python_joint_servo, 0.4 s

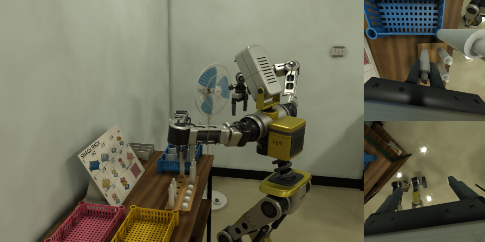R joints -21 133 29 113 -53 77 -143, 378 -278 244, 0 0 -100, 0 -100 0, 110. L joints 115 69 -112 125 -82 86 -18, 350 274 140, 0 0 -100, -95 -31 0, 22. Torso joints 326. Base. Camera -749 1470 867, 64 -70 -32, -74 -67 -1
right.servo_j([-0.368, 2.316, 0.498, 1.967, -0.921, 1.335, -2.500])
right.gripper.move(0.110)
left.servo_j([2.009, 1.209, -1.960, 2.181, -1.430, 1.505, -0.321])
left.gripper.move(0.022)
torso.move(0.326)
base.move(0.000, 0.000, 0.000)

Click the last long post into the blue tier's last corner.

right.servo_j([-0.369, 2.316, 0.497, 1.967, -0.922, 1.334, -2.500])
left.servo_j([2.098, 1.089, -1.921, 1.909, -1.304, 1.608, -0.486])
left.gripper.move(0.000)
